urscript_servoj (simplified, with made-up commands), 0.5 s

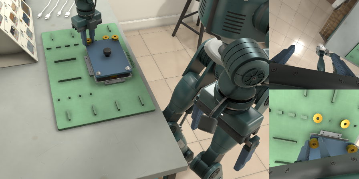R joints 62 83 -77 111 -98 78 -68, 370 -416 65, 0 0 -100, -100 -10 0, 25. L joints 124 53 -110 83 -71 100 -152, 489 343 319, 0 0 -100, 0 -100 0, 110. Torso joints 385. Base. Camera 864 553 842, -44 -57 -70, -81 58 3
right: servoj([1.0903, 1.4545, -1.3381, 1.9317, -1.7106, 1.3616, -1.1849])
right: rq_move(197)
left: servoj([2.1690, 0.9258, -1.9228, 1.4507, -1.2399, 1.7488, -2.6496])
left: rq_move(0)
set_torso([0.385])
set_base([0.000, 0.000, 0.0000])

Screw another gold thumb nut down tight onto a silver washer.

right: servoj([1.0418, 1.4545, -1.2862, 1.9292, -1.7126, 1.3664, 0.0043])
right: rq_move(255)
left: servoj([2.1695, 0.9260, -1.9227, 1.4518, -1.2399, 1.7489, -2.6488])
set_base([0.000, 0.000, -0.0002])
